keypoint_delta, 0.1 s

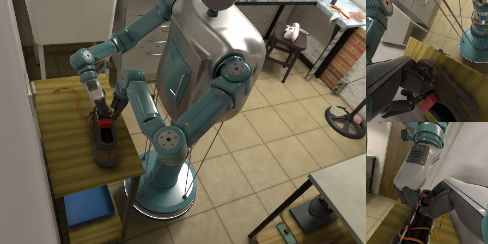R -96 860 762, 43 87 -24, 21 -36 -91, 6, tips 15 32 124, 15 62 125, 7 44 74. L -66 868 768, -17 90 -40, 28 -35 -90, 0, tips 15 -38 124, 17 -56 126, 7 -45 63. Base. Camera 1010, 17 73 66, 97 -23 0

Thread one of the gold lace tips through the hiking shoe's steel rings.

R496483510499500498502495491t500499500i500500500m500500500 L514501494482500507488500508t501491497i500509497m500500500 B500500500
